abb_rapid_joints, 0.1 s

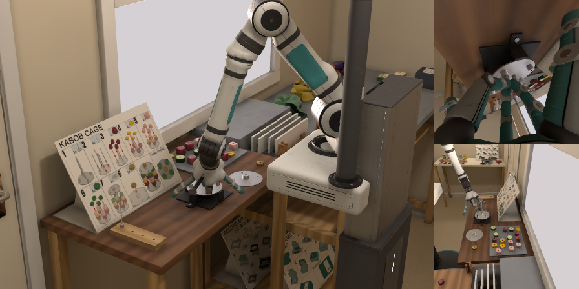R joints -39 29 134 -69 39 152, 432 115 932, 37 -45 -81, 52 -62 59, 0, tips 0 -2 141, 110 -36 131, 8 8 147, -8 9 148, -107 -35 134. Torso joints 754. Base. Camera -639 1687 1918, 50 -76 -41, -84 -55 0
MoveAbsJ [-39.0,28.8,134.4,-68.8,38.7,152.4], vmax, fine, tool0;
g_MoveTo 0.4;
Set_thumb [0.0,-1.7,140.9];
Set_index [110.1,-35.9,131.3];
Set_middle [7.7,8.4,147.0];
Set_ring [-7.5,8.7,148.0];
Set_little [-107.5,-34.9,134.1];
Set_torso [754.4];
Set_base [0.0,0.0,0.0];

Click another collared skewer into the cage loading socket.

MoveAbsJ [-38.5,30.4,134.1,-70.5,38.2,154.0], vmax, fine, tool0;
g_MoveTo 0.0;
Set_thumb [0.0,-4.9,143.7];
Set_index [104.1,-33.9,136.3];
Set_middle [2.7,3.8,143.8];
Set_ring [-2.5,3.1,144.0];
Set_little [-104.5,-33.9,137.1];
Set_base [0.2,-0.2,0.0];
